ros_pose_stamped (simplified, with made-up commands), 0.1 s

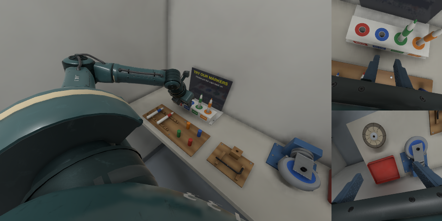R 508 -204 266, 0 0 -100, 0 100 0, 110. L 475 389 87, 54 6 -84, 10 -100 -1, 32. Base. Head 51 41. Camera 82 66 479, 47 59 -66, 78 -62 0
right_pose: {position: {x: 0.5080, y: -0.2039, z: 0.2657}, orientation: {x: 0.000, y: -1.000, z: 0.000, w: 0.000}}
right_gripper: {position: 0.1100}
left_pose: {position: {x: 0.4752, y: 0.3893, z: 0.0867}, orientation: {x: -0.957, y: -0.046, z: -0.285, w: 0.017}}
left_gripper: {position: 0.0315}
base: {forward: 0.0000, left: 0.0000, turn_left: 0.000}
head: {pan: 0.896, tilt: 0.723}

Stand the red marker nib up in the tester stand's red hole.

left_pose: {position: {x: 0.4576, y: 0.3987, z: 0.0917}, orientation: {x: -0.979, y: -0.046, z: -0.198, w: 0.015}}
base: {forward: -0.0001, left: 0.0001, turn_left: 0.000}
